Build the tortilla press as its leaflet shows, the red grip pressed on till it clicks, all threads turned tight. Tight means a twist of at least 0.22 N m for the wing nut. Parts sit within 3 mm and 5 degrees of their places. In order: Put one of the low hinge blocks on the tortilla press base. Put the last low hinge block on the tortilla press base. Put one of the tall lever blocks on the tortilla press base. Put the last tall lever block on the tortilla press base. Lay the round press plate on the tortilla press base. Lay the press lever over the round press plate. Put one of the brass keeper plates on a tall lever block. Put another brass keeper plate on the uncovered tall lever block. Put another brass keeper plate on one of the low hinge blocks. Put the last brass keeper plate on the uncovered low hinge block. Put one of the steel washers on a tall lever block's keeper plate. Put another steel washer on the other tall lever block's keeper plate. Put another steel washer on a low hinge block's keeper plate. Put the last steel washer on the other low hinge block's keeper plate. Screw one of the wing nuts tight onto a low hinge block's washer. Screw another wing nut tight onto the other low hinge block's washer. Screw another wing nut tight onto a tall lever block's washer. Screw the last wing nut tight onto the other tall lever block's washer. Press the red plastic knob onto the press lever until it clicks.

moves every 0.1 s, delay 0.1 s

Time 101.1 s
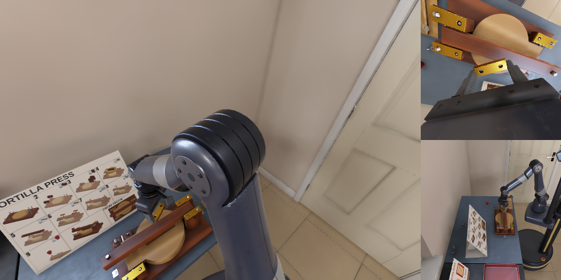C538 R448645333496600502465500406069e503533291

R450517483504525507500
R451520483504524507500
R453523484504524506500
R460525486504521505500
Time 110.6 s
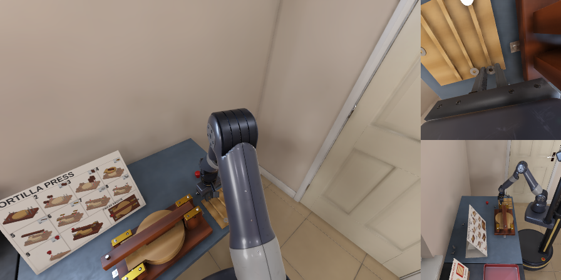C538 R499677370500600500420500440020e512550327

R487453491
R481455487
R474461483
R469466481
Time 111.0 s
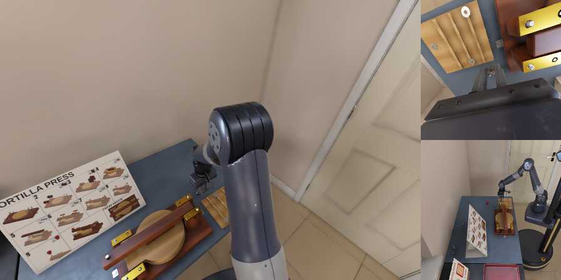C538 R492657366500600500420500440020e513540313

R469476481
R471484482
R480492487
R489496492
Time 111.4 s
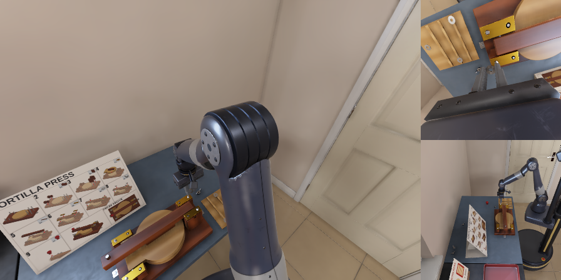C538 R480649359501600500420501440020e511535303

R496499497
hold
hold
hold
hold
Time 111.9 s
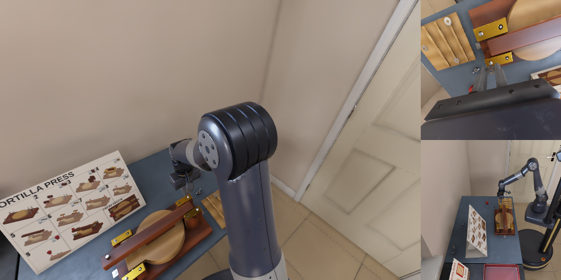C538 R477648357500600500420500440020e510535302

hold
hold
R501500499
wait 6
R501505500
R501511500
R501512500
R501510500
